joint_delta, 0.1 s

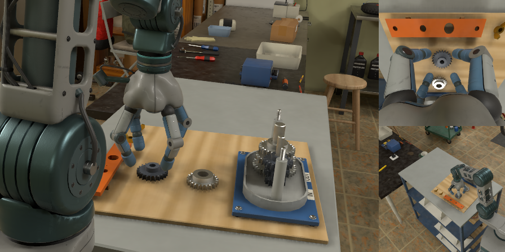R joints 1 12 5 119 0 56 34, 534 -74 57, 0 0 -100, 68 -73 0, 72, tips 0 -45 158, 45 0 158, 0 45 157, -45 0 157. Torso joints 580. Base. Camera -221 -210 436, 92 8 -39, 11 -99 5

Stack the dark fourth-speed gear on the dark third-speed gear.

R500500505502500493500498t500503500i497500500m500497500r503500500 B500500500
